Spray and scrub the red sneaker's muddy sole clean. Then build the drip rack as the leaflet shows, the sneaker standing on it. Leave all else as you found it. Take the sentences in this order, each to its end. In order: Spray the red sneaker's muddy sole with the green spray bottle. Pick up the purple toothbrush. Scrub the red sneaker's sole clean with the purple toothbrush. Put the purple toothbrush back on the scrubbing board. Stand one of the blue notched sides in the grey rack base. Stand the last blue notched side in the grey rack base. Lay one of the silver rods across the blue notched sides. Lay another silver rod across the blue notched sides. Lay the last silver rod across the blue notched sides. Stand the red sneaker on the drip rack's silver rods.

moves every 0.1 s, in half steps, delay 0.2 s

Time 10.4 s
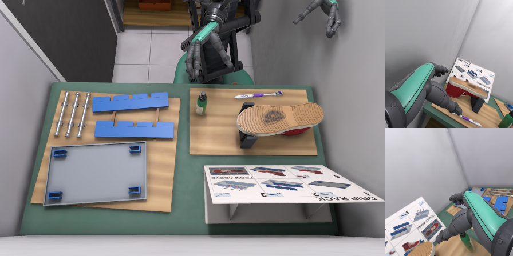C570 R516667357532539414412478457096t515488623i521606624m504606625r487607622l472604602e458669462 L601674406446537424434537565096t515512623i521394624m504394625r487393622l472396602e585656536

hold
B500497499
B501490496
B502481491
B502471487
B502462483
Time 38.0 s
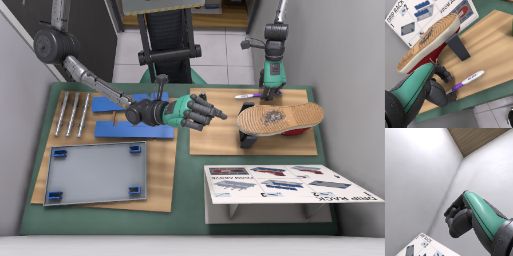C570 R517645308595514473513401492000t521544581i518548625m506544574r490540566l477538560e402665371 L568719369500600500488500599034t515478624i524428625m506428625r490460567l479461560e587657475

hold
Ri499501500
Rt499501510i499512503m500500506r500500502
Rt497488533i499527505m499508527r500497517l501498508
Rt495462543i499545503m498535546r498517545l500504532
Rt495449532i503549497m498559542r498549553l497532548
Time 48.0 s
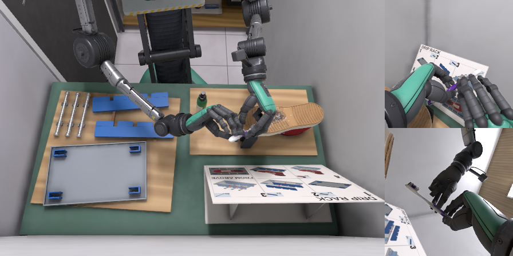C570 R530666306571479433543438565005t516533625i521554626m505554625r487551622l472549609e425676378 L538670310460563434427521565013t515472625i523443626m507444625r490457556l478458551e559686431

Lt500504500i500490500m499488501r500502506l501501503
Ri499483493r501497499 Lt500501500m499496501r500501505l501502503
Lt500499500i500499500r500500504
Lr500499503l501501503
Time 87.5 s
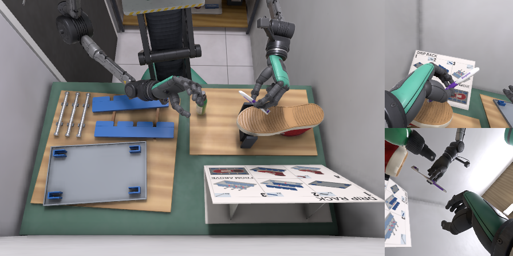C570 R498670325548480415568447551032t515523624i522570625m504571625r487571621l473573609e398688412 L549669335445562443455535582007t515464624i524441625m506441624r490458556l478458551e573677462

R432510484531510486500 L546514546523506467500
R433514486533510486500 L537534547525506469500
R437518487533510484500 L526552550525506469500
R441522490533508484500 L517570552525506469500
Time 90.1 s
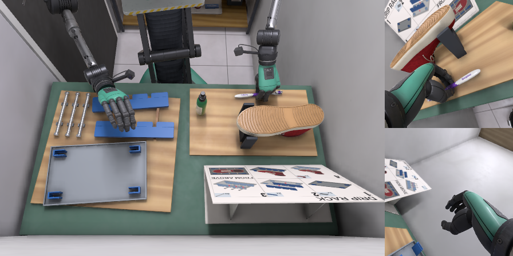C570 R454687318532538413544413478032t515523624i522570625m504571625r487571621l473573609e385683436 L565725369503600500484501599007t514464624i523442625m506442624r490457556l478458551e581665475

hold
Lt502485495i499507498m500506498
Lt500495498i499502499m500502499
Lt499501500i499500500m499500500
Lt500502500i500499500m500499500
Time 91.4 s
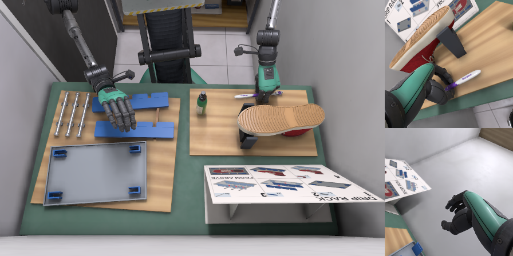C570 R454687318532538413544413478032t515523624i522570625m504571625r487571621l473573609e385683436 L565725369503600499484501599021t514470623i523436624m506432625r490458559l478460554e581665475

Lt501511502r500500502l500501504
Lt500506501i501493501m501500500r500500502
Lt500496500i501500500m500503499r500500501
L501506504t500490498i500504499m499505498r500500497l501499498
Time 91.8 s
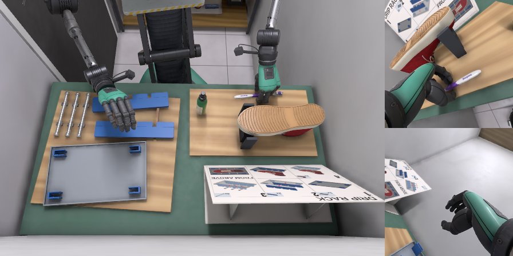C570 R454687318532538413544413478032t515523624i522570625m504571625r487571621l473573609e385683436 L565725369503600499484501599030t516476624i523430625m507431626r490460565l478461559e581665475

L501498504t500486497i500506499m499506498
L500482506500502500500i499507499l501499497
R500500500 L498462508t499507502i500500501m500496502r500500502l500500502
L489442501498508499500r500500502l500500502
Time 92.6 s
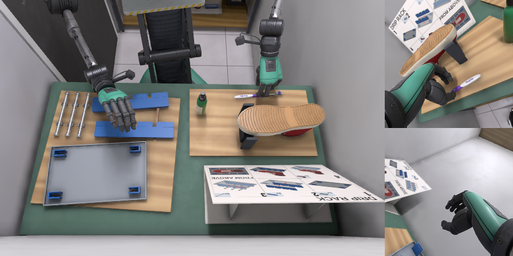C570 R454687318532538413544413478032t515523624i522570625m504571625r487571621l473573609e385683436 L561711368502600497494503600027t515474625i524432625m506432626r490460565l479460559e586659474

L436430447493528504500
L431434448493528504500
L429436450495526505500
L427436449495526505500
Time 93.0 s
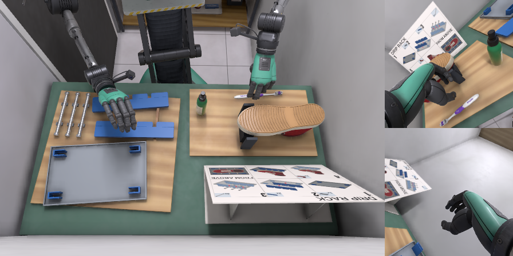C570 R455687318532538413544413478032t515523624i522570625m504571625r487571621l473573609e385683436 L548697357499600492513508599027t515474625i524432625m506432625r490460566l479461559e591658460

L429436450492526506500
L436442454492524506500
L444450462495520505500
L460464473497514503500
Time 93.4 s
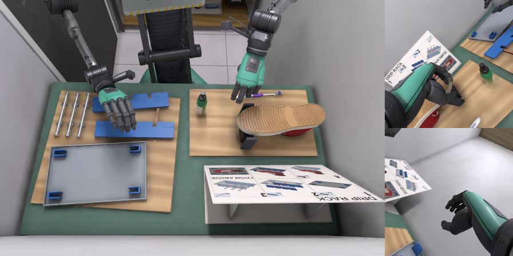C570 R455687318532538413544413478032t515523624i522570625m504571625r487571621l473573609e385683436 L534684347494599488531513594027t515474625i524432625m506432625r490460566l479461559e588664443

L474476482498510501500
L488490492
hold
hold
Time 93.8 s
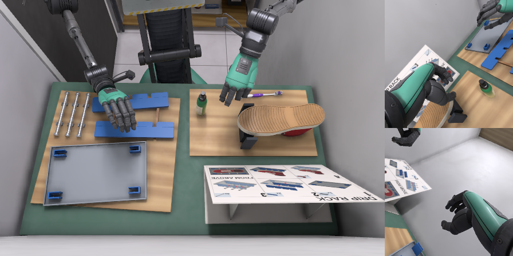C570 R454687318532538413544413478032t515523624i522570625m504571625r487571621l473573609e385683436 L527678343493599487538515591027t515474625i524432625m506432625r490460566l479461559e586666435

hold
Lt500504500i500494501m500498500r500500501
Lt500515502i500483503m500488502r499501514l501501504
Lt501525501i498470500m499480502r498490539l501499526
Lt501532498i497470498m498468500r495456553l497476546
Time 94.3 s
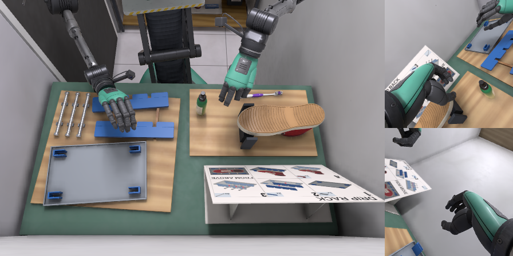C570 R455687318532538413544413478032t515523624i522570625m504571625r487571621l473573609e385683436 L527678343492599487538515591031t515476625i524429626m506431625r490460567l479461560e586666435

Lt501524497i498481497m498475499r498433540l491442540
Lt500515497i499491498m499483498r499449518l491439519
Li500497499m500493499r501474502l496461500
Li500498499r501490498l501484495
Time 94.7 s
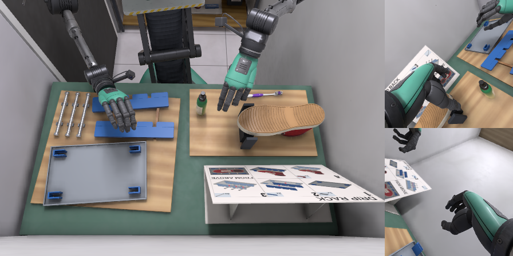C570 R455687318532538413544413478032t515523624i522570625m504571625r487571621l473573609e385683436 L527679343492599487538515591096t515509624i521397625m504399626r487411623l474426609e586666435

Ll501494497
Ll500494497
hold
Ll500498499
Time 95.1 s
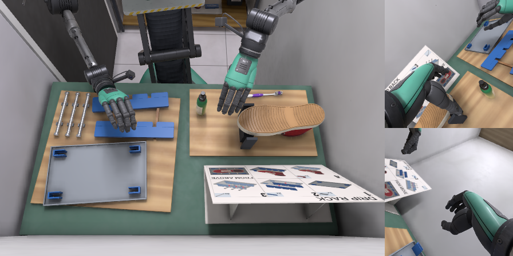C570 R455687318532538413544413478032t515523624i522570625m504571625r487571621l473573609e385683436 L527678343492599487538515591096t515512623i521398625m504394626r488394621l472398604e586666435

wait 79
R499500502t500499500i499501500m500501500r500501500l500501500 L498498499t500497501i500498500r500502500
R497500510498500499500t500496500i499504500m500504500r500504500l500504500 L489500495503500503500t500489502i500504500m500505500r500507500l500504502
R493500519496502499500 L475504491507498506500t500485501i500510500m500511499r500512500l500509505
R487504534492504500500i500503500 L454510485512496508500i500512500r500513500
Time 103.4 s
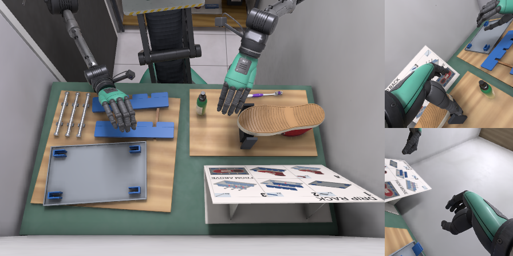C570 R454687319532537413544413479034t515522624i521571625m504572625r487572622l473574609e385683437 L527678342492599488537514592096t515509624i521398625m504395626r488396621l472396603e585666434

R481506549485504500500 L433512480518496511500t500497500i500504500m500510500r500506500l500506503
R476508564482504499500 L414514474525494515500t500499500i500503500r500504500
R472508571482506499500e497474565 L405518470529494516500t500499500i500501500l501503501
R472510573482508499500e499472564 L400522471527492516500
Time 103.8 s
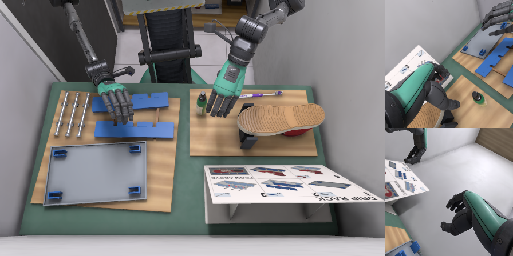C570 R451688328529529409544411485040t515519624i521574625m504575625r487575622l473577609e385680447 L514681339484599500534505594076t515499625i521408626m504408625r488407621l472405607e576671422

R470512571480508499500 L402526473524492513500
R470518566480506497500 L404534478515490506500
R470524558483504495500 L410546482507488498500l500501500
R468530549483504493500 L416560490497486489500
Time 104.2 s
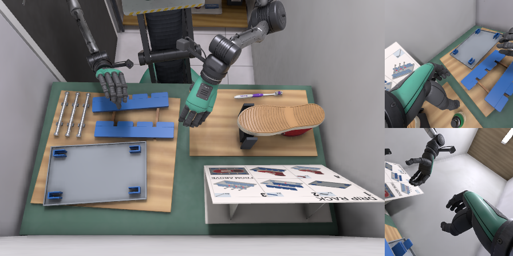C570 R443690344524515404542409497040t515519624i521574625m504575625r487575622l473577609e386675459 L490688333475595517527490596072t515496624i521410625m504409626r488408621l473407608e561674409

R468534541486504492500 L421568495489484480500l500501501
R467538537486504492500 L422574497483484477500l500501501
R468540535486502492500 L424574498484484475500
R471536531488502492500 L432568498485486477500l500499500
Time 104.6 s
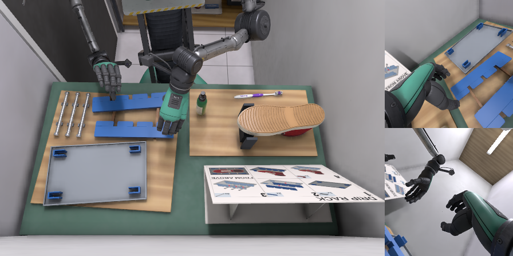C570 R437696352522504403538407505040t515519624i521574625m504575625r487575622l473577609e387673463 L476701332485598510517493598072t515496624i521410625m504409626r488408621l473408608e548678405

R476530527489502493500 L442560499487488480500
R482520520491502495500 L459544499489490487500
R488514513 L473528501494494492500
L487512501497498497500
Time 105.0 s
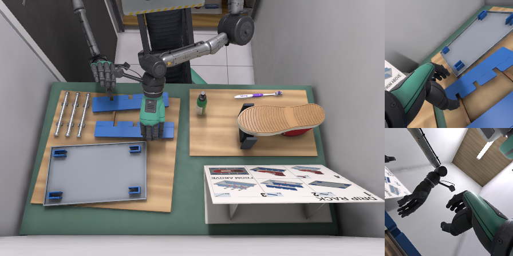C570 R432702358521495402533406512040t515519624i521574625m504575625r487575622l473577609e389675462 L464713331498600501507499600072t515496624i521410625m504409626r488408621l473408608e535679404

hold
hold
hold
L502512501501500498500
L501522502
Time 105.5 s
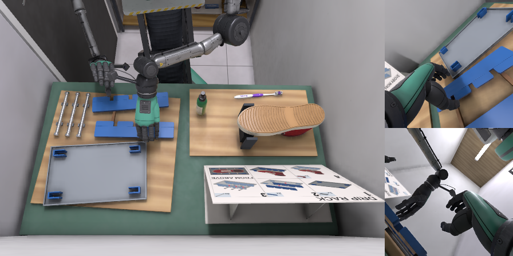C570 R431703359521495402533407512040t515519624i521574625m504575625r487575622l473577609e389675462 L462715331499600499506501600072t515496624i521410625m504409626r488408621l473408608e534679404

L501528502500498500500
L501528502502498501500
L501526504
L500518506
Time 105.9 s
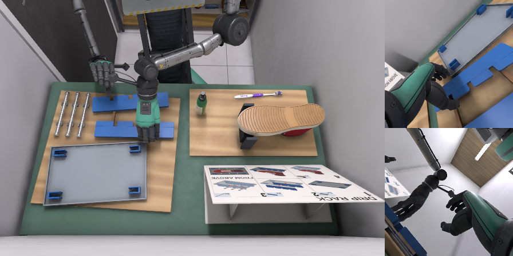C570 R431703359521495402533407512040t515519624i521574625m504575625r487575622l473577609e389675462 L463720331500600500505500600072t515496624i521410625m504409626r488408621l473408608e533680405

L502512509e508502502
L501512511
L501516511
L502518509502500499500i500504501
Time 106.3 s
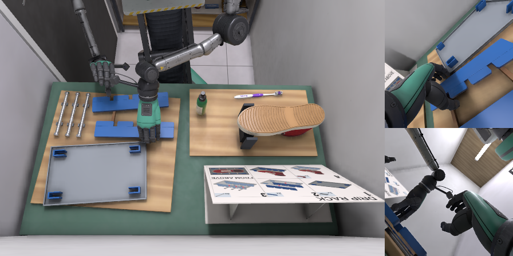C570 R431703359521495402533407512040t515519624i521574625m504575625r487575622l473577609e389675462 L462722333500600499505501600073t515496624i521406625m504409626r488408621l473408608e534681406

Li500506501
hold
Li500508501
Li501509501
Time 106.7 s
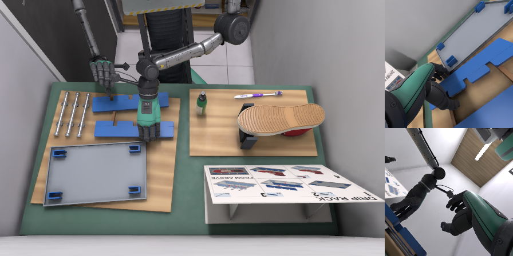C570 R431703359521495402533407512040t515519624i521574625m504575625r487575622l473577609e389675462 L462723333499600497505503600074t515496624i521405625m504409626r488408621l473408608e535681407

L505516504t500498500i500507501m500503500r499503500l500503501
Lt500495500i500508501m500505500r499506500l500505501
Li500507501l500505501
Lt500496500m500505500r500506500l500502500
Lt500496500m500505500r500505500l499499499
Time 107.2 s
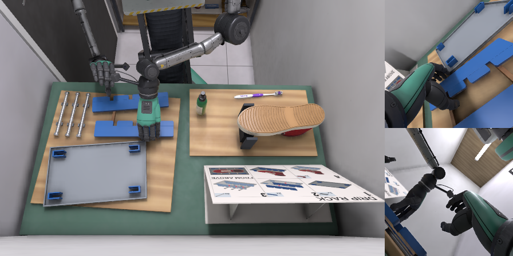C570 R431703359521495402533407512040t515519624i521574625m504575625r487575622l473577609e389675462 L462723333499600497505503600070t515494624i521406625m504412626r487412621l473414610e535681407

Lt500496500m500505500r500505500l499497498
Lt500496500i499502501m500505500r500505500l499497498
Lt499496500m500505500r500505500l499497498
Lt500488499i499509501m500503499r500499500l499498498
